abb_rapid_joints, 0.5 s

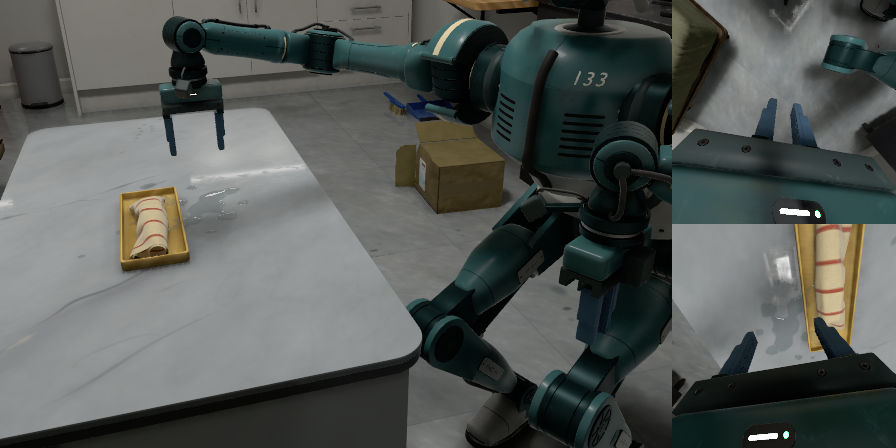R joints 81 83 -68 79 87 -103 -70, 398 -574 164, 0 0 -100, 92 -40 0, 80. L joints 76 60 -66 126 92 -104 -23, 358 234 139, -1 0 -100, -100 -3 1, 21. Torso joints 70. Base. Camera 990 516 589, -59 -68 -44, -75 66 -2
T_ROB_R: MoveAbsJ [81.4,82.9,-67.7,79.4,86.6,-103.1,-70.5], vmax, fine, tool0;
T_ROB_R: g_MoveTo 80.1;
T_ROB_L: MoveAbsJ [76.3,60.1,-65.5,126.0,92.3,-104.2,-23.3], vmax, fine, tool0;
T_ROB_L: g_MoveTo 21.0;
Set_torso [70.3];
Set_base [0.0,0.0,0.0];

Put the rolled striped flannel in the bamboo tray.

Stop;
